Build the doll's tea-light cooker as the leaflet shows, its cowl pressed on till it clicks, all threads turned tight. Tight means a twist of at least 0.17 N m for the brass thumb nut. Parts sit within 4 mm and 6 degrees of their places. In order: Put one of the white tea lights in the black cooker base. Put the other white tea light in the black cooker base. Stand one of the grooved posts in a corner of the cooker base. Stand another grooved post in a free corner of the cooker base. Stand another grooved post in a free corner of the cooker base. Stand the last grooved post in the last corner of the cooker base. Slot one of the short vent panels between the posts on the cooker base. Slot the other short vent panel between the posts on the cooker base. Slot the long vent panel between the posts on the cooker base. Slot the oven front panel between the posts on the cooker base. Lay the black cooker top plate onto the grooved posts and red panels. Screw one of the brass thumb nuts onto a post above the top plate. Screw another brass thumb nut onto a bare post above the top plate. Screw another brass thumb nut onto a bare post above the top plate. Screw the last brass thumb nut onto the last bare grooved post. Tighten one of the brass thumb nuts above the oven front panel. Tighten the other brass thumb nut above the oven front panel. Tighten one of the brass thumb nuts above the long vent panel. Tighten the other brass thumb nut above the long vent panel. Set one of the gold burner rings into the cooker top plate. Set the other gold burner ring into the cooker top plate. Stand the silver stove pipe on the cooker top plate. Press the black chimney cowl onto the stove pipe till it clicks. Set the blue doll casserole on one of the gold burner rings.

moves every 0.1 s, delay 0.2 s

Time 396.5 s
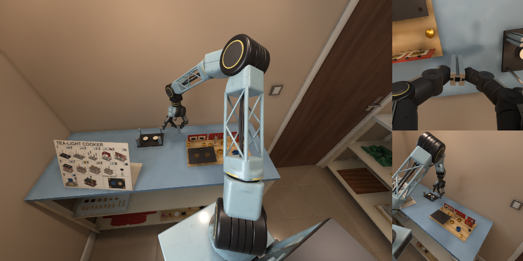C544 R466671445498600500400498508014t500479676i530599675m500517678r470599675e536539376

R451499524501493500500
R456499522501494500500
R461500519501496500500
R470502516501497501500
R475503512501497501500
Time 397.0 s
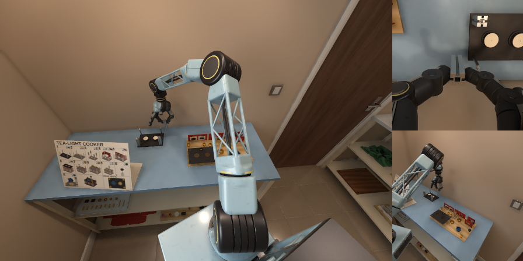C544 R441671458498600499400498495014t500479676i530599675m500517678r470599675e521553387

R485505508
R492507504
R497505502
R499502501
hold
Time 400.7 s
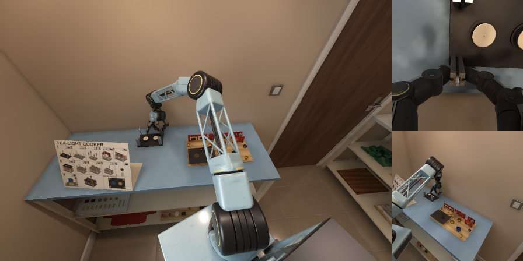C544 R430697464497600499400497491015t500479676i530599675m500517678r470599675e510573397

Rt500499500m500499500
Rm500501500
R500499500
R500494500t500499500
R500487500m500501500
R500478500t500495500i500502499m500505500r500502499
R500474500t500493500i500513492m500507500r500513492
R500475500t500495500i500515491m500505500r500514491
R500480499t500498500i500515490r500514491
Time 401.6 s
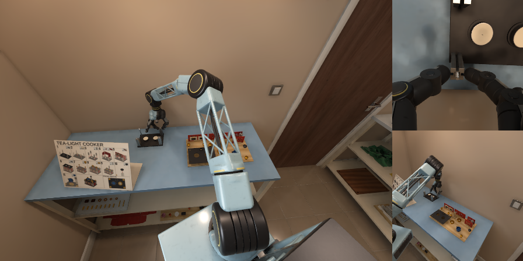C544 R430692464497600499400497491021t500476676i530599675m500520678r470599675e510571396

R500489500i500511491r500513490e504497499
R500496500i500509492r500511491
Ri500509492r500505496
Ri500510492r500505496
R502499499t500499500i500508493m500502500r500505496
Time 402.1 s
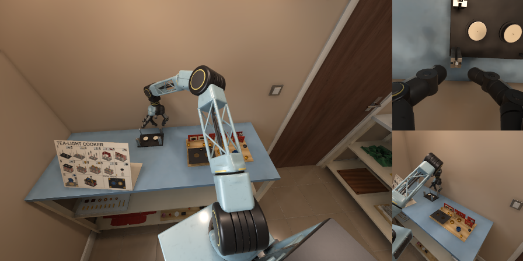C544 R430683464497600499401497491030t500472676i530616664m500525678r470618663e512567394

R510500499500501500500i500503497
R519500499
R531500497
R540500496
R551500496500501500500
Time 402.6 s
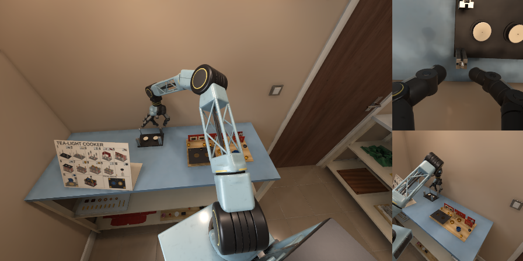C544 R434684464497600499400497491033t500471676i530624657m500527678r470624657e514565394

R559500495500502500500
R565500494e545482489
R567500493499502500500e546484488
R568500494499502500500e544485487
R568500494499502500500e541485485
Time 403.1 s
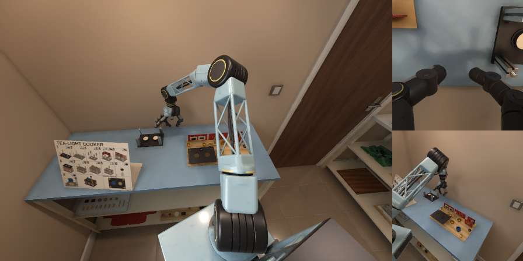C544 R461684461497600500400497493033t500471676i530624657m500527678r470625657e532556389

R568500494499502499500e540487484
R569500494500502499500e539488483
R568500494500502500500e538490483
R568500493499503500500e537491482
R568500494e536493482
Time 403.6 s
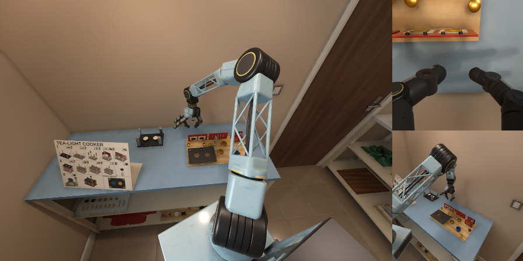C544 R496684458497600500400497497033t500471676i530624657m500527678r470625657e554548381

R568501494500502499500e535495482
R568500494500502499500
R568500493500502499500
R568500494500502499500
R567500494499502500500
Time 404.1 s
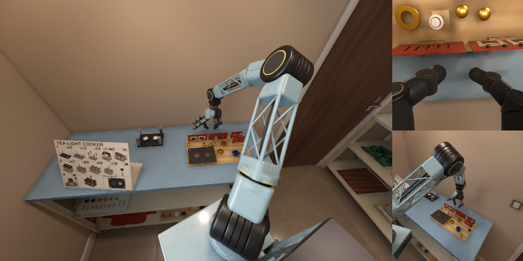C544 R531684455497600500400497500033t500471676i530624657m500527678r470625657e573544371

R563500494499502500500e531503483
R558500495e528504484
R551500495500501499500e523503486
R544500496500502499500
R537500497
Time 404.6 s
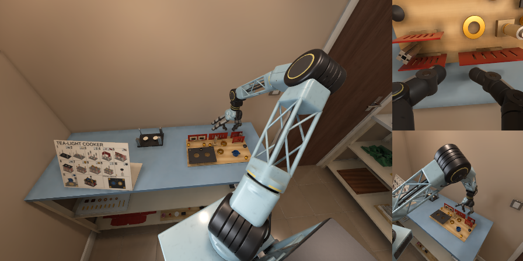C544 R565684452497600500400497503033t500471676i530624657m500527678r470625657e589545362

R530500497
R522500498
R515500498
R508500499
hold
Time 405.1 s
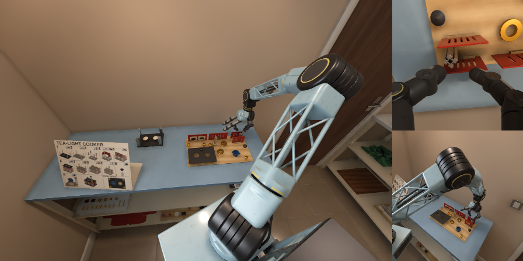C544 R582684450497600500400497505033t500471676i530624657m500527678r470625657e597546357

hold
hold
hold
R500506500
R500513499
R499520499500501500500
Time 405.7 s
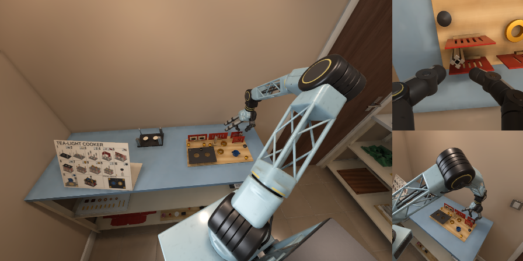C544 R586684450498600500400498505033t500471676i530624657m500527678r470625657e598546357

R499521500
R500520500
R501518500
R500513500
R500508499e504506501
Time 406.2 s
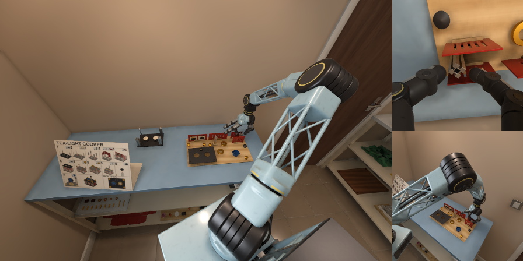C544 R586693450498600500400498506033t500471676i530624657m500527678r470625657e599551360

R500504499e504504500
hold
hold
R499500500
Rt500502500m500498500
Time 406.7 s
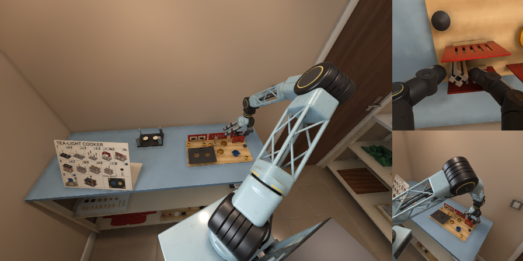C544 R585697450498600500400498506033t500471676i530624657m500527678r470625657e600553362

Rt500506500m500494500
Rt500509500m500491500
Rt500506500m500494500
Rt500506500m500494500
Rt500502499m500498499
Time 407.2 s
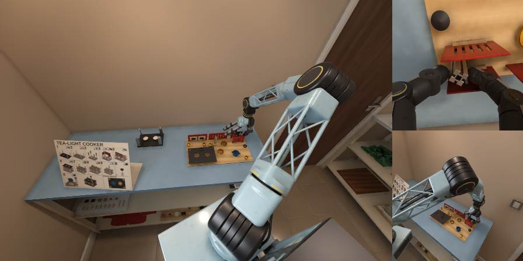C544 R585697450498600500400498506021t500477676i530624657m500521679r470625657e600553362

Rt500505498i500498502m500491497r500497502
R500500500500501500500t500509496i500493506m500485494r500493506
Rt500511495i500493506m500482492r500493506
Rt500511496i500492506m500483493r500492506
Rt500511496i500492506m500482493r500492506
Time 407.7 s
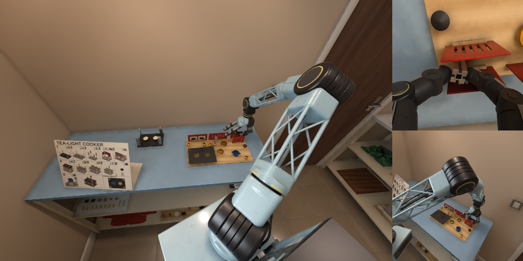C544 R586697450498600500400498507016t500479676i530620661m500518678r470620661e600553362

R500498500i500492506r500492506
R500492500i500492505r500492505
R500483499i500492505r500492505
R499472499i500492505r500492505
R497464500500499500500i500492505r500492505
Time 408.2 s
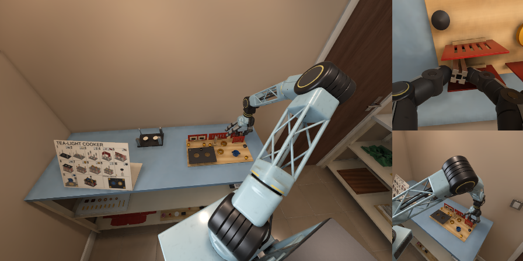C544 R586695450498600500400498507015t500480675i530608670m500518678r470608670e599553361

R487458501500498500500
R474456501500497500500
R456464502500496500500e481481495
R443476503500495500500
R437488504499494500500
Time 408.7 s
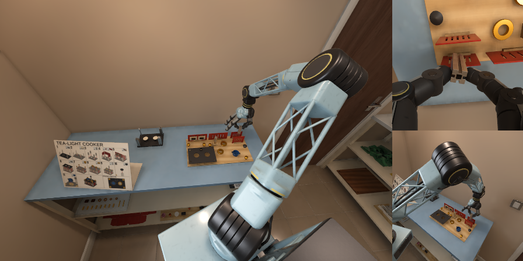C544 R578676450498600501400498504015t500480675i530599675m500518678r470599675e594542355

R434494505499494501500
R434498504500493501500
R435500504500493500500
R434500504500492500500e475503518
R433500504500492501500e476505519
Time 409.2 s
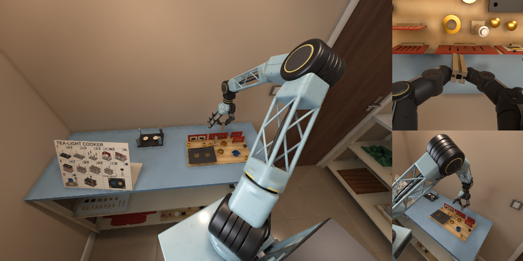C544 R549671452497600500400497494015t500480675i530599675m500518678r470599675e581538360

R435500503500492501500e474505519
R435499504500492500500e471506519
R433500504501492500500e470508520
R434500504501492501500
R435499504500492501500
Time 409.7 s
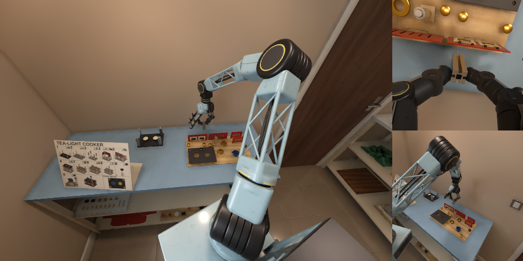C544 R511671454498600499402498478015t500480675i530599675m500518678r470599675e567540370

R434499504500492501500
R433500503500491500500
R434500503501491500500e464516519
R434500503501492501500
R434500504500492501500
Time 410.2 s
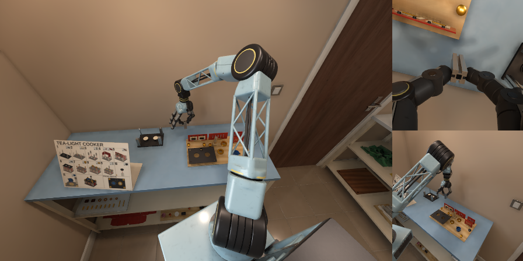C544 R476671456498600499407497464015t500480675i530599675m500518678r470599675e549546380

R434499504500492500500
R434499504501492500500
R434500503501492501500e457523513
R434500503501493501500e456526512
R435500504501493501500
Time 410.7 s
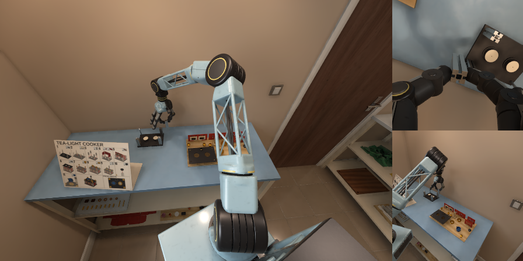C544 R446671458498600499412497452015t500480675i530599675m500518678r470599675e528555389

R436499504501493500500
R440499503500494500500
R445500503500495501500
R453500502501496501500
R460500502501497500500
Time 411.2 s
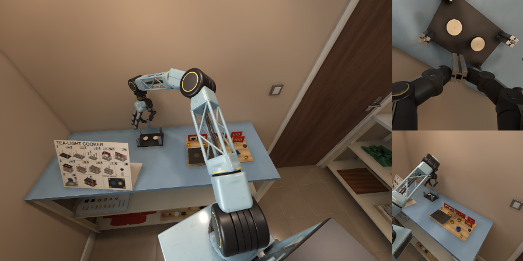C544 R409670460498600498419497441015t500480675i530599675m500518678r470599675e503570393

R467500501501497500500
R474503501
R485505501501499501500
R494507501
R498506501
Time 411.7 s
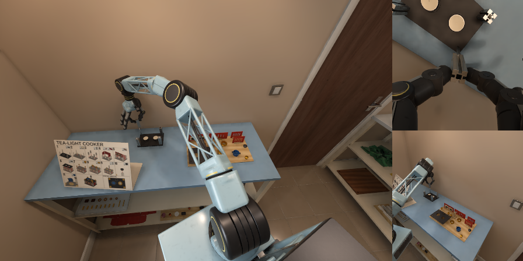C544 R391671461498600498422497437015t500480675i530599675m500518678r470599675e484581392

R500503500
hold
R501500500
hold
hold
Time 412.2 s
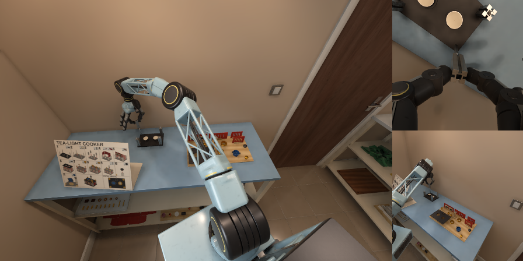C544 R390673461497600499423497437015t500480675i530599675m500518678r470599675e482583392

R500500500499508499500e499504501
R500499501498515499500
R500500501498519500500
R500499501499519500500
R501499500499520500500
R500500501498518500500
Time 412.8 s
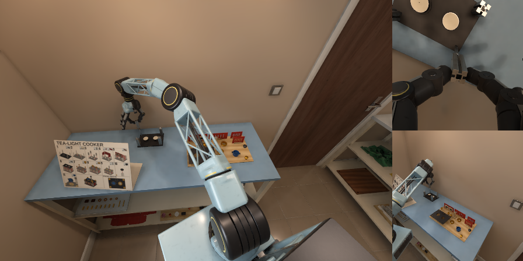C544 R390674461498600497415496448015t500480675i530599675m500518678r470599675e482584392

R500500501498511500500
R501500500499504500500
hold
hold
hold
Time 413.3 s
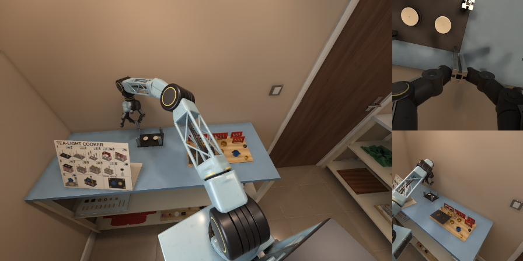C544 R391674461497600495404496474015t500480675i530599675m500518678r470599675e481584392

R500501501
R500501501501501500500
R500503500
R500504500
R501505500
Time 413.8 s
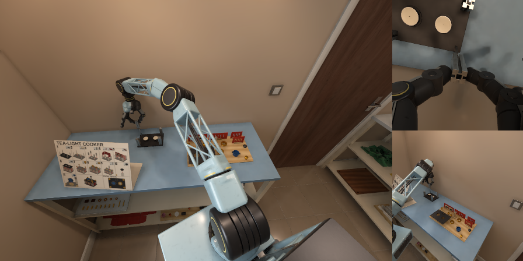C544 R391675462497600496403496475015t500480675i530599675m500518678r470599675e481584392

R500505500
R500505499
R500506499
R500506500
R500505500
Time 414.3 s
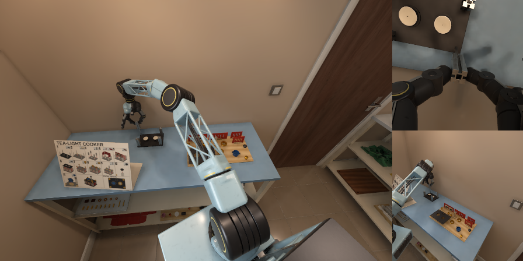C544 R391677461497600496403496475015t500480675i530599675m500518678r470599675e481585392

R500505500
hold
hold
hold
hold
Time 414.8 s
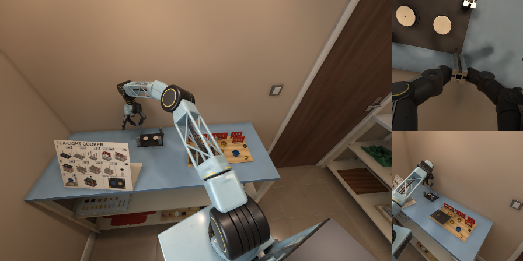C544 R391680461497600496403496475015t500480675i530599675m500518678r470599675e481586392

R500500500
R500502500
R500507500
R500513500
R500518500
R501521500
R501523500
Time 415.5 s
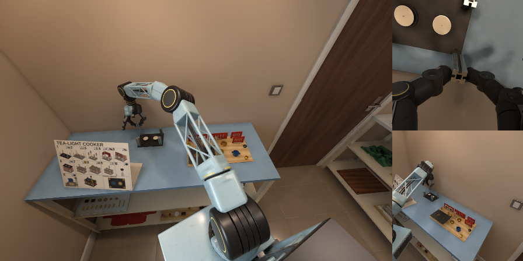C544 R390683462497600496403496475015t500480675i530599675m500518678r470599675e480587393

R500521500
R500518500e500512504
R500515500
R501510500
R500505500
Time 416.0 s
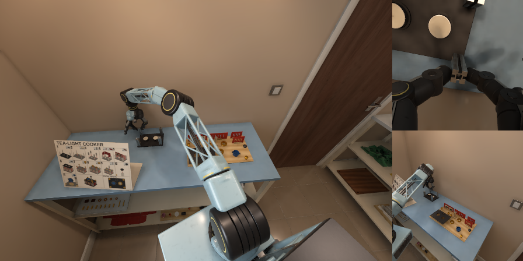C544 R391693461497600496403496475015t500480675i530599675m500518678r470599675e480593394

hold
hold
hold
Rt500509497m500485494r500501499
Rt500504499m500493498r500500499
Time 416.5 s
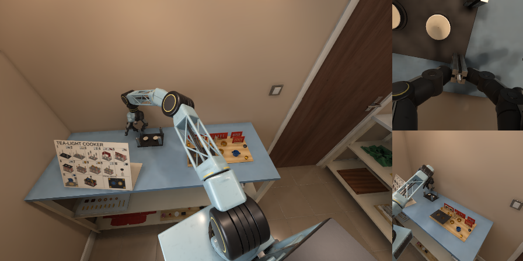C544 R391697461497600496403496475015t500480675i530599675m500518678r470599675e480595395

Rt500499500m500500501r500500501
Rm500501500
R500494500r500499501
R500487500t500499500m500500499r500501499
R500478500t500498499m500502499r500503498
R501473500t500494500i500506497m500506500r500506496
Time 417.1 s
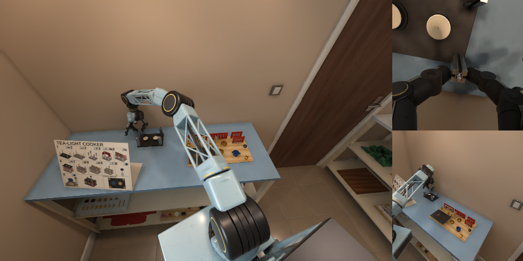C544 R391696461497600496403496475019t500478676i530599675m500520679r470599676e480594395

R501474500t500495500i500514491r500516490
R500480499i500518488r500524484
R499489500i500516489m500501500r500519487
Ri500511491r500512491
Ri500507494r500506495
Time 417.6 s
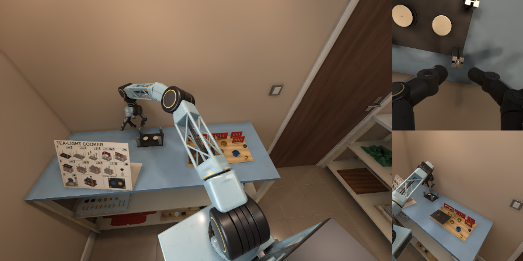C544 R391684461497600496403496475029t500473676i530615665m500526678r470612668e481588393

Rr500507494
R502500499t500501500i500505495m500498500r500506495
R510500499500502500500t500504500m500495500
R520500499500504500500m500495500r500502498
R532499499500506500500t500504500i500503497m500495500
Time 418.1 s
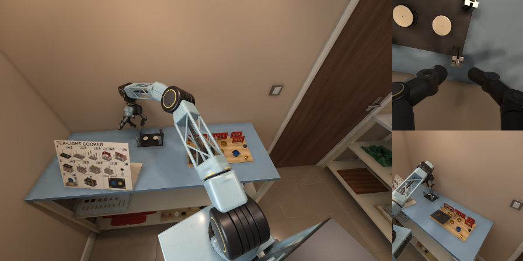C544 R391683461497600496403496475029t500473676i530623659m500525678r470623659e481588393

R542499499500508500500t500501500m500499500e538476506
R553500499500511500500t500503499i500504497m500495498r500501499
R562500499500513500500t500501500i500505496m500499500r500502498
R567499497499516500500t500500501m500499500
R569499497499517500500t500504499i500499500m500493498r500501499
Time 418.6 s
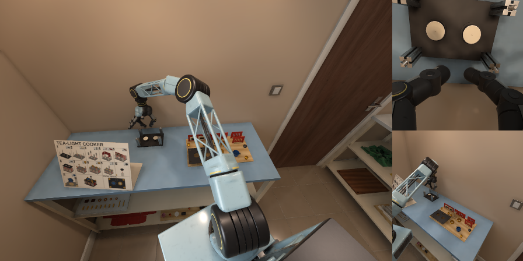C544 R411684461496600498401496489018t500477675i530622660m500518677r470622660e497576395

R569500498500518500500t500509497i500495504m500486495r500497502e547470492
R570500498500519499500t500499500i500502498m500501500r500504497e545473490
R570500497499520499500t500499501i500503497m500507502r500505496
R569500497499520500500t500497502i500504497r500504497
R569499497500521500500i500503497m500504502r500504496
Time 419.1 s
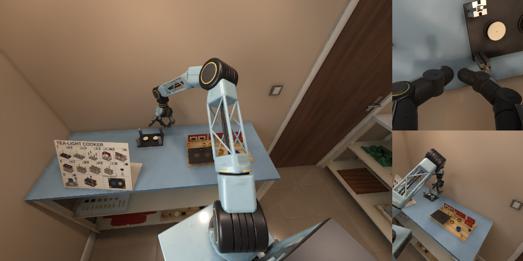C544 R447684460496600499402496522008t500481674i530618663m500512676r470619662e522559391

R570500498500521499500i500505496
R569500498500521499500i500505496r500504497
R569500498500521499500r500505496e531484484
R570499497500521499500i500504496r500503497
R570500497500521499500
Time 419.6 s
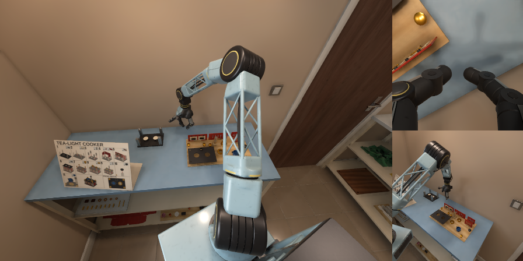C544 R483684458496600501417496556017t500479676i530621660m500519678r470623659e539547382

R569500497499521499500r500501499
R568500498499521500500
R569500498500520499500e527493487
R570500497500519499500
R569500497500519499500r500502498
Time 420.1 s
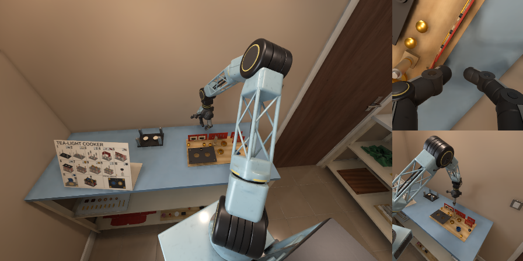C544 R516683457497600502441496581017t500479676i530624657m500519678r470623659e554540374

R568500498500518499500
R565500498500516499500
R560500498500514500500
R553500498500512500500
R546500498500510499500
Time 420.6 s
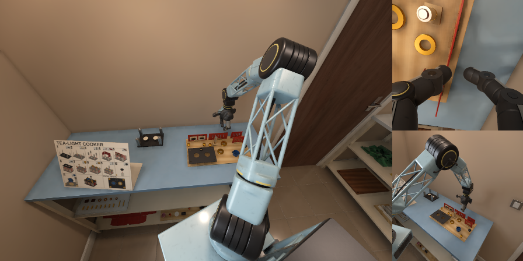C544 R555684456499600503473497596017t500479676i530624657m500519678r470623659e567538368

R537500499500508499500e515503496
R530500499500506499500
R523500499500504500500
R516500499500503500500
R508500499
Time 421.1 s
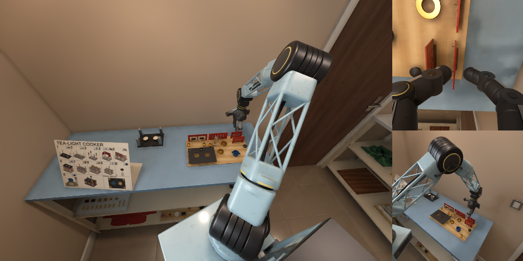C544 R575684455499600503489497599017t500479676i530624657m500519678r470623659e575539365

R503500500
hold
hold
R500506500
R501512499
R501519499501499500500
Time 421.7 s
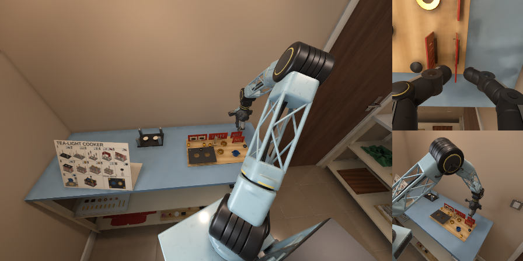C544 R579684455499600503491497599017t500479676i530624657m500519678r470623659e577539364

R500521500
R499521500502500500500
R499518500
R500513499
R500509500
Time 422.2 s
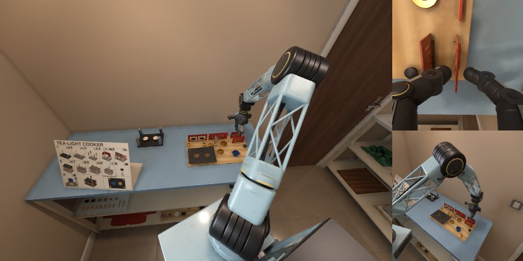C544 R579693455499600505490495599017t500479676i530624657m500519678r470623659e578544368

R500505500
hold
hold
hold
Rt500502500m500497500r500502498
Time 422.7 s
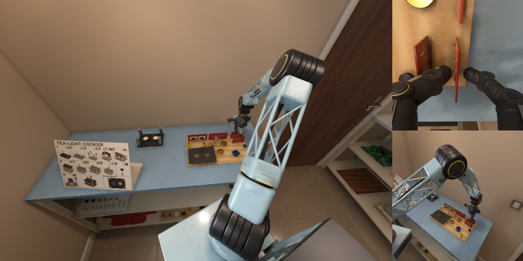C544 R579698455499600505490495599017t500479676i530624657m500519678r470623659e579546370

Rt500505500m500494500
Rt500505500
Rt500505500m500494500
Rt500505500m500494500
Rt500505500m500494500
Rt500505500
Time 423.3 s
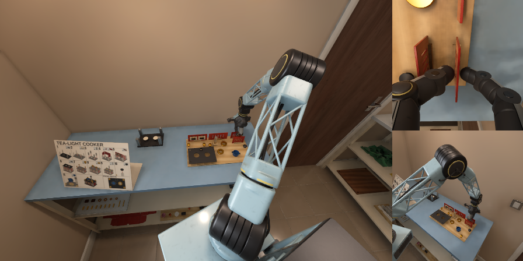C544 R579697455499600505490495599006t500484676i530624657m500513679r470622659e578545370

Rt500502499m500495498r500502498
Rt500507496i500495504m500487493r500499500
Rt500511494i500493506m500480489r500496504
Rt500513494i500492506m500480490r500493505
Ri500492506m500480490r500493505
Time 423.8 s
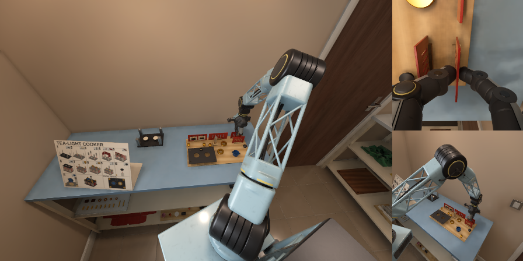C544 R579697455499600505490495599000t500487676i530624657m500509679r470622660e579545370

R500498500i500492506r500492506
R500491500i500492505r500492505
R500483500i500492505r500493505
R499472499i500492505r500496502
R497463499500499500500i500492505r500497502e497482483
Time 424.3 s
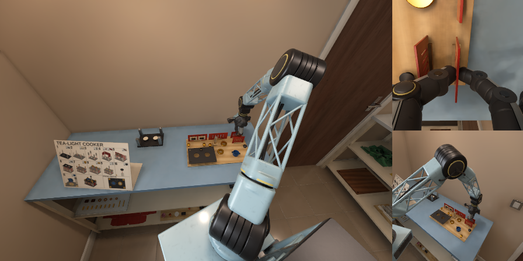C544 R579697455499600505490495599000t500488675i530612667m500508678r470611668e578545369

R485457500500496500500i500492504r500501499e492478481
R470457499500493500500i500491504e486478483
R452467499500490500500e479481489
R440479498500488500500e476486496
R434490498499487500500e476492502
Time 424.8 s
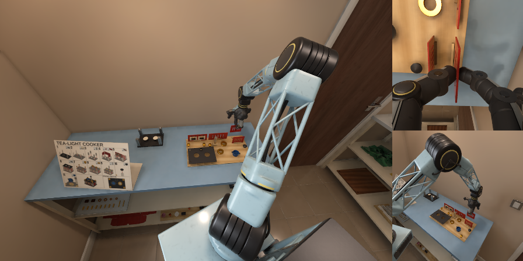C544 R573678455499600506485494599000t500488675i530598674m500508678r470602674e574535361

R433496498499486500500e477496506
R432500498500485500500e478499508
R433500498500484500500
R433500498500483501500
R433500498500483501500
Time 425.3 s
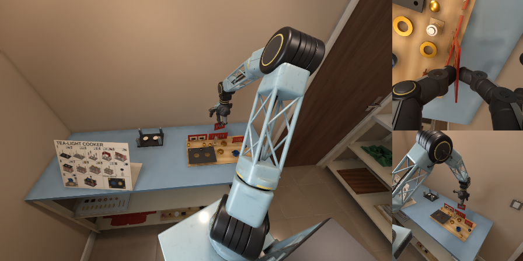C544 R540672454498600505462494592000t500488675i530595676m500508678r470603673e562530361

R433500498500482501500
R433500498500482500500
R433500498500482500500e478509515
R432500498500482501500e478511516
R433500498500482501500e477512516
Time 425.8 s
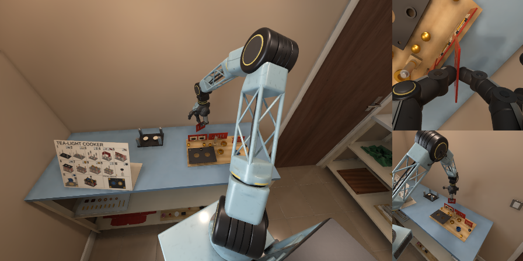C544 R505672453497600504435494576000t500488675i530595676m500508678r470603673e550532367

R433499498500482501500e474513516
R432500498500482501500e472515516
R433500499501482500500e471517516
R433500498501482500500
R433499498500482501500
